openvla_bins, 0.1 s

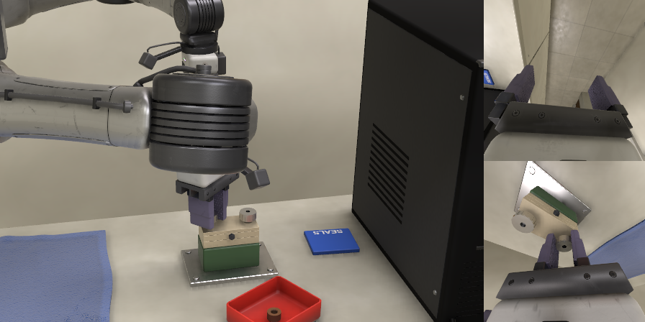R -51 82 1151, -1 91 42, -53 35 -77, 24. L -80 -112 1423, -1 91 41, -23 -41 89, 94. Camera 650, 1 -91 -42

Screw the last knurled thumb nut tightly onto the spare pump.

127 128 128 128 166 145 40 128 128 128 128 128 128 254
